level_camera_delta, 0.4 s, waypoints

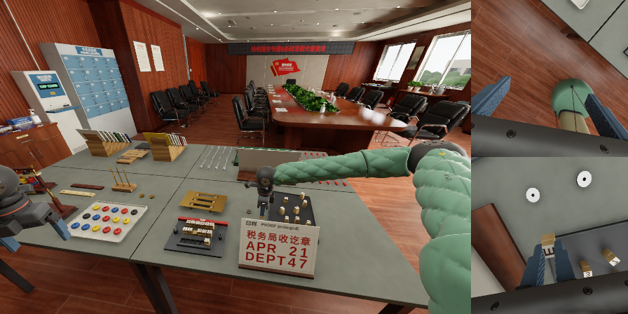R 133 614 567, 1 100 0, 26 0 97, 15. L -564 442 298, 0 100 0, 96 0 28, 110. Camera 735, 0 48 88, 100 0 0

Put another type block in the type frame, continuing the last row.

R355500475501493500485 L499500500
